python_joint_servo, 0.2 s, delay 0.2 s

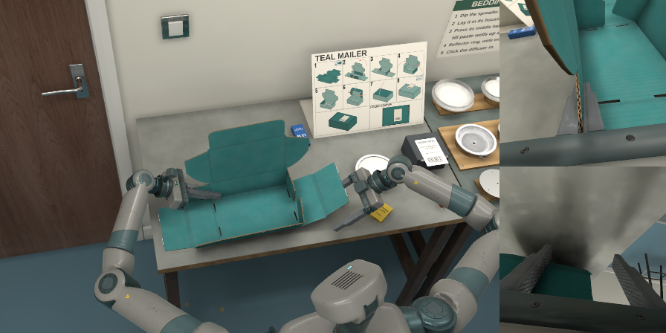R joints 73 58 -69 111 -67 64 -49, 559 -169 42, 1 70 -71, -100 -5 -7, 102. L joints 65 42 -57 72 127 -74 -72, 707 171 28, 0 -90 -44, -100 0 0, 3. Torso joints 523. Base. Camera -414 402 1623, 60 -18 -78, -23 -97 5
right.servo_j([1.276, 1.015, -1.201, 1.937, -1.174, 1.122, -0.849])
right.gripper.move(0.102)
left.servo_j([1.129, 0.727, -0.990, 1.250, 2.208, -1.289, -1.254])
left.gripper.move(0.003)
torso.move(0.523)
base.move(0.000, 0.000, 0.000)

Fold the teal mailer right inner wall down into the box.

right.servo_j([1.345, 0.965, -1.186, 2.122, -1.378, 1.012, -0.815])
right.gripper.move(0.120)
left.servo_j([1.165, 0.731, -1.033, 1.286, 2.134, -1.278, -1.191])
left.gripper.move(0.000)
